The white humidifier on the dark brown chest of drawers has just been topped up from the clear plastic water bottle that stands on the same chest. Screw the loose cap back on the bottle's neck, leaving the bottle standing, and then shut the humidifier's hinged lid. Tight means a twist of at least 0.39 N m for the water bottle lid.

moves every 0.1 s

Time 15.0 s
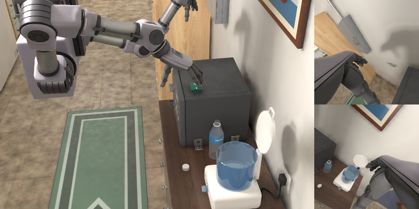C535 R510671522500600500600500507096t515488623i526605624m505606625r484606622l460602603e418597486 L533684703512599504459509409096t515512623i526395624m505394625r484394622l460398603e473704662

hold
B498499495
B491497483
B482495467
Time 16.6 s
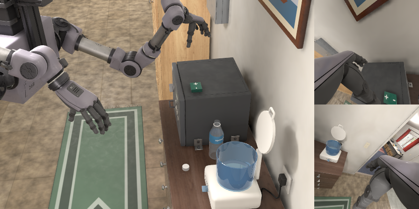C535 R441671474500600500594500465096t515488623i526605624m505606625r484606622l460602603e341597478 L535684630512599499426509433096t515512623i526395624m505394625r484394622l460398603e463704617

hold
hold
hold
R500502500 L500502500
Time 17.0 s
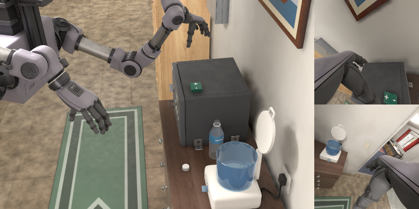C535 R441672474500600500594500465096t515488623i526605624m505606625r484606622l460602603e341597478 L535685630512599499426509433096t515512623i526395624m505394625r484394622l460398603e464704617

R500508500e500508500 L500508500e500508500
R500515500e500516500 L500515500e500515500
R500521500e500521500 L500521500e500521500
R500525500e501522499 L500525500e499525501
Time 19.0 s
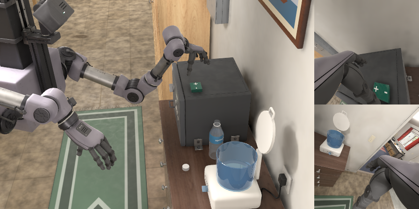C535 R441706474500600500594500465096t515488623i526605624m505606625r484606622l460602603e341631478 L535719630512599499426509433096t515512623i526395624m505394625r484394622l460398603e464739617

hold
hold
R500500500 Lr500504501
Lr502523499l503512505
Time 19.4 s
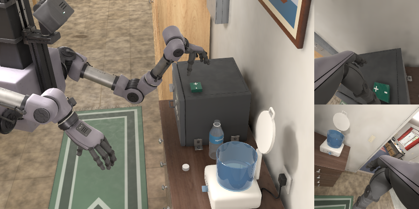C535 R441706474500600500594500465096t515488623i526605624m505606625r484606622l460602603e341631478 L535719630512599499426509433096t515512623i526395624m505394625r484394622l460398603e464739617

Lr505557480l509542503
Lr504559455l512561479
Lr502537450l509547455
Ll503520457
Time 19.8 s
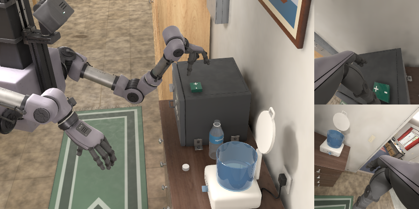C535 R441706474500600500594500465096t515488623i526605624m505606625r484606622l460602603e341631478 L535719630512599499426509433096t515512623i526395624m505394625r489460575l473463574e463739617

Lr500501489
Lr500500495l500500493
R500501500501501500500t500502501i500498501m500498500r500498500l500498501 Lt500498501i500502501m500502500r500499496l500500497
R501503500505503500500t500505501i500495501m500495500r500495500l501497502 L500501499500501500500t500494501i499505501m500506500
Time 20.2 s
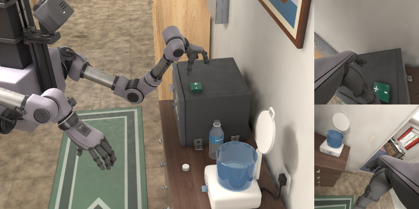C535 R441706474500600501594500465096t515488623i526605625m505606625r484606622l460601603e341631478 L535719630512599499426509433096t515512623i526395625m505394625r489460567l473463561e463739617

R501505500509505499500t500504501m500495500 L500501497t500491501i499509501m500509500
R501507501514508499500t500504501i500495500m500495500r500495500l501498501 L500502496500501500500t500490501i499510500m500510500
R501510501519512499500t500505500i500495500m500495500r500495500l501496502 L501502496500502500500t500490500i499510500m500511500
R502513501525515499500t500503501i500499500m500499500 L501503495500503499500t500490500i499509500m500511500
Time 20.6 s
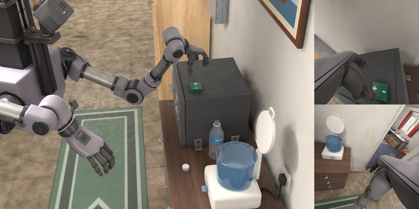C535 R441710475503597524588509453087t515496625i525597626m505598625r485598622l462596606e341636471 L535720629512599499424509435074t515498625i525409626m505408625r489460566l473462560e463739616

R502514502528517499500t500516501i500494501m500496500 L501504493500504499500t500489500i499510500m500511500
R502514502530518501500t500501500i500499500m500498500r500499500 L500505491500504499500t500498500i500499500m500502500
R501513502530518502500t500509501i500494501m500497500 L500504490500505499500t500485499i500505500m500506499r500500499l500500499
R501513502529518502500t500493498i500502499m500500501 L500505489500506499500t500499500i500502500m500502500r500500501l500500499
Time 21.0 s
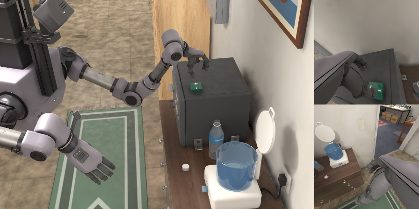C535 R443714478514578561573533441076t515503626i525593626m505596625r485597622l462595607e339649459 L535722625514599498420510441055t515486624i524415626m505417625r489460565l473462559e462741615

R501512503530518503500t500495499m500501500 L500507487500507499500t500498500m500505500r500500501l500500501
R501512503530517504500m500501500 L500508485500508498500t500501500i500503499l500500501
R501511502530517504500 L499508483500508498500t501482498i499507500m500507499r500500498l500500499
R500510502530517505500m500499500 L498509482500509498500t500501500i500501500m500500501r500500499l500500499
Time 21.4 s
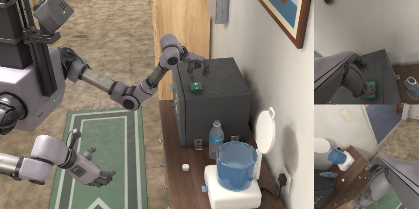C535 R443718480527551582558559444084t515497625i525596625m505597626r485597622l462595607e336664450 L535724619516599497415512449048t515483624i524420625m505421625r489460566l473462560e459745612

R499509502530516505500 L496510482501509497500t500503500i500501500m500499500
R500509502531515506500 L496510482501510497500i500499500r500500501l500500501
R500508501530514507500 L494510483502510498500m500499500
R500508501531515507500 L494511483502510497500
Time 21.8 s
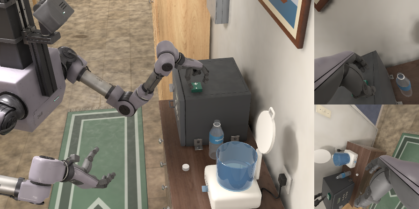C535 R444720480546511588539587469084t515497625i525596625m505596626r485597622l462595607e332679445 L533729611519598496408517463051t515486624i523420625m505420625r489460566l473462560e455750608

R499507501531514507500 L493512483503510497500
R498507501531513508500 L492513484503510498500
R499505501531512509500 L492513485504510499500
R499505501532512509500 L492515487504510499500
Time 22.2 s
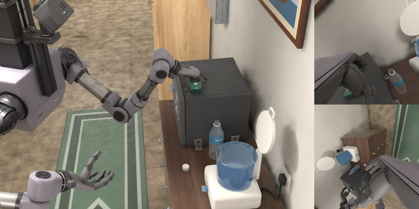C535 R444721481562479575524597506084t515497625i525596625m505596626r485597622l462595607e327696443 L530735604522598498405521478051t515486624i523420625m505419625r489460566l473462560e449756605

R499505500531511508500 L492515488504510500500
R499504500532510508500 L493515488505510501500
R499503500532509509500 L494516488505510501500
R498503500532508509500 L494517489504510501500
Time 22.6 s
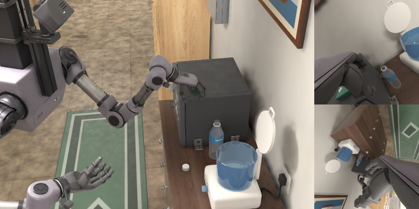C535 R444722479576458549516586548084t515497625i525596625m505596626r485597622l462595607e323711444 L527741599521598502402521494051t515486624i523420625m505419625r489460566l473462560e443761602

R498502500532508509500 L494517490504510502500
R499502500532507509500e489543514 L495517489504510502500
R499501500532506509500e492549517 L496517489504510502500
R499501500533505509500 L496518489503510502500
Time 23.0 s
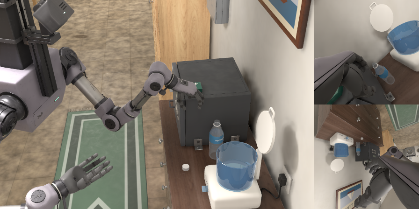C535 R444722478586452519513557581084t515497625i525596625m505596626r485597622l462595607e319729449 L525749595519598505402518510051t515486624i523420625m505419625r489460566l473462560e439764600

R499501500533504508500 L496518489503510503500
R499501500533504508500 L496518489503510503500
R499500499533503508500 L497517489502510502500
R499500499534502508500 L497517489502510502500
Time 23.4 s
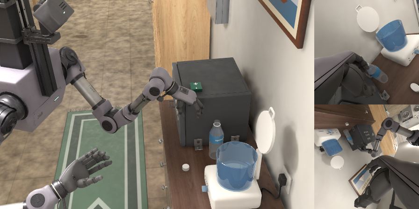C535 R444723477591459495513518597084t515497625i525596625m505596626r485597622l462595607e316742456 L524755591516598506404515523051t515486624i523420625m505419625r489460566l473462560e436767600

R500500499533501508500 L497518490502510503500
R501500500533501508500 L497518490502509503500
R501500500533500507500 L497517490501509503500
R502501500534499507500e503530525 L496517489501509503500
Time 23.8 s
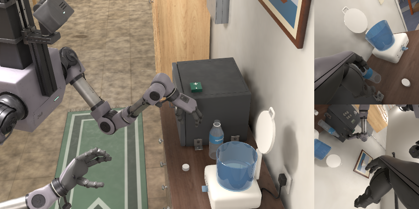C535 R445724476595480477515465593084t515497625i525596625m505596626r485597622l462595607e315753464 L522764586513599507408509539051t515486624i523420625m505419625r489460566l473462560e433768600

R503501500533499507500 L496517490501509502500
R504503500533498507500 L496517489500509502500
R505505500533497508500 L496518489500509503500
R507506501533497508500 L496518490500509503500
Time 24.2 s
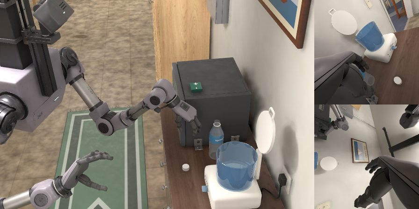C535 R447726476597503476519427566084t515497625i525596625m505596626r485597622l462595607e318765474 L520771581510599506414505550051t515486624i523420625m505419625r489460566l473462560e431770600

R509508501533497508500 L496518490500508503500
R511511502533496509500 L495517491500508503500
R512513502533495509500 L495517490499508502500
R514515503532495510500 L496517490499508502500
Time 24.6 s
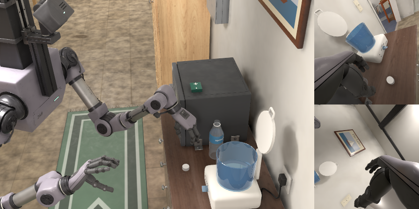C535 R451732477596525489527407525084t515497625i525596625m505596626r485597622l462595607e325775485 L518779577507600505420503560051t515486624i523420625m505419625r489460566l473462560e429772601

R516519505532494511500 L495518491499508503500
R519522507531494512500 L496517491499507502500
R521525509531493512500 L496517492499506502500
R523527512531492513500 L496516493499506502500
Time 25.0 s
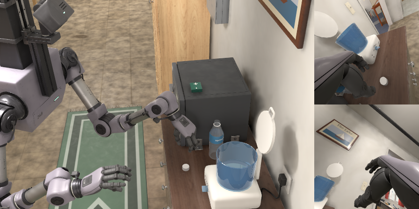C535 R460742482590541514543411485084t515497625i525596625m505596626r485597622l462595607e335782495 L516786573504600503427501568051t515486624i523420625m505419625r489460566l473462560e427773602

R524530515531491514500 L496516494498506502500
R525531519529491515500 L496515494498505502500
R526533523528490516500 L496514495499504502500
R527534528528489517500 L497512496499503501500
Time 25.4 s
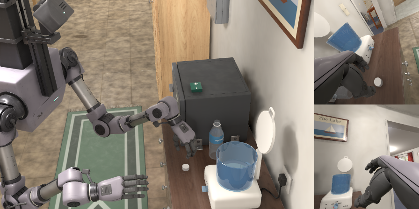C535 R469754490578546541561431461084t515497625i525596625m505596626r485597622l462595607e349787506 L514792571502600502431500573051t515486624i523420625m505419625r489460566l473462560e426774603

R527534533528487517500 L498511497499502501500
R525532538527486517500 L499510499499502501500
R524531542526485517500 L499509499
R522528545524484517500 L499508499
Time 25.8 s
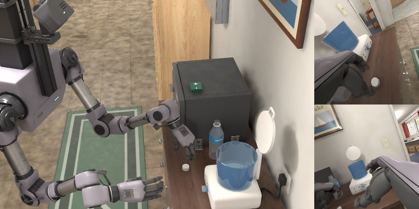C535 R480769510552538576585471456084t515497625i525596625m505596626r485597622l462595607e363787516 L514796570501600500434500575051t515486624i523420625m505419625r489460566l473462560e425775604

R519525546522484516500 L499507499500501500500
R514519541517486513500 L500505500
R509513533513489510500 L501504501
R505508522508493507500 L500503500
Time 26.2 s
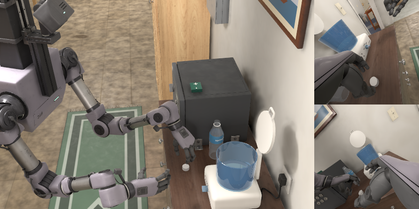C535 R484776527530524592595497469084t515497625i525596625m505596626r485597622l462595607e373785523 L514799570501600500434500575051t515486624i523420625m505419625r489460566l473462560e425775604

R503504513505495504500 L499502500
R502502506
hold
hold
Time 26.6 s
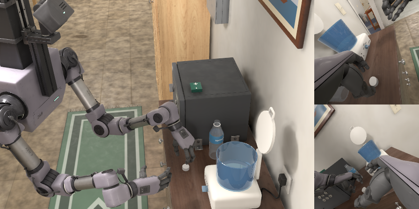C535 R485777529527522594596500472084t515497625i525596625m505596626r485597622l462595607e375785525 L513799570501600500434500575051t515486624i523420625m505419625r489460566l473462560e425776604

L505505500t500499500i500501500m500501500
L508510500m500502500
L508518500
L505524499
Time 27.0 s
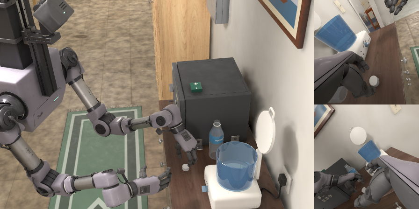C535 R485777529527523594596500472084t515497625i525596625m505596626r485597622l462595607e375785525 L516803570500600500434500575049t515485624i523421625m505421625r489460566l473462560e426775605

L502525499
L500520500
L500515500500500500500
L500512500
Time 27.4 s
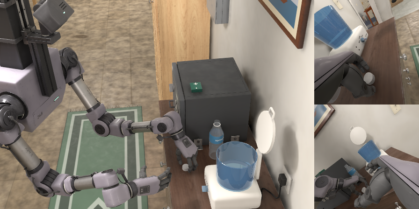C535 R485777529527523594596500472084t515497625i525596625m505596626r485597622l462595607e375785525 L516812570500600500434500575049t515485624i523421625m505421625r489460566l473462560e425776606

L501507500
hold
hold
Lt500499500i500502500m500502500
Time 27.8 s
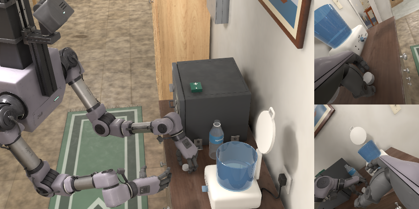C535 R485777529527523594596500472084t515497625i525596625m505596626r485597622l462595607e375785525 L517813569500600500434500575049t515485624i523421625m505422625r489460566l473462560e425776607

Lt500495500i500505500m500505500
hold
Li500505500m500505500
Lt500496500i500505500m500505500
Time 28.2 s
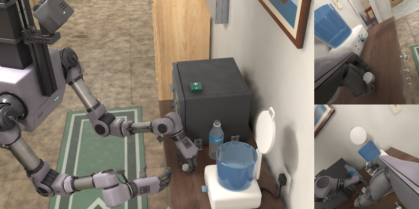C535 R485777529527523594596500472084t515497625i525596625m505596626r485597622l462595607e375785525 L517813570500600500434500575040t515482624i523425625m505428625r489460566l473462560e425776607

Lt500496500i500505500m500505500
Lt500496500i499505500m500505500
Lt500496500i499506500m500505500
Lt500496500i499506500m500505500
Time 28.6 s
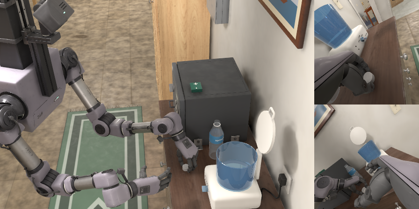C535 R485777529527523594596500472084t515497625i525596625m505596626r485597622l462595607e375785525 L517813569500600500434500575032t515478624i523429626m505433625r489460566l473462560e425776607

Lt500496500i499507500m500505500
L498502501t499500500i499507500m500501500
Li499507500m500499500
Li499508499
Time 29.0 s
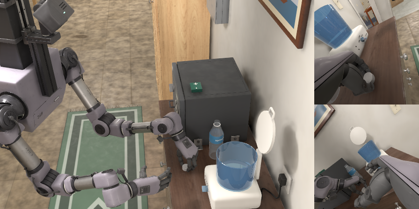C535 R485777529527523594596500472084t515497625i525596625m505596626r485597622l462595607e375785525 L517813569501600500434501575028t515478625i522435627m505435626r489460566l473462560e425776607

Lt501492499i500505498m500504499
Lt502483496i499508497m500508497r500500497l500500498
Lt503474493i499511496m500512496
Lt503475493i499513496m500511496r500500497l500500497
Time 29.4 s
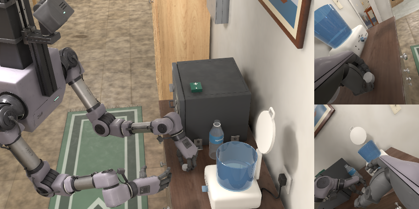C535 R485777529527523594596500472084t515497625i525596625m505596626r485597622l462595607e375785525 L517813570500600500434500575024t515476624i522436626m505437625r489460564l473462558e425776607

Lr500500497
Lr500500497l500500498
Lr500500497l500500498
hold
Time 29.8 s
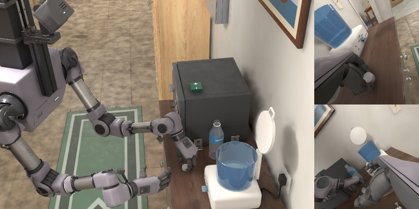C535 R485777529527523594596500472084t515497625i525596625m505596626r485597622l462595607e375785525 L517813570500600500434500575024t515475624i522436626m505437625r489460560l473462555e425776607

L499501501r500499497l500500498
L499495500
L499485500r500499498l500499498
L499468499t502483496i499510497m500507497r500499498l500499498
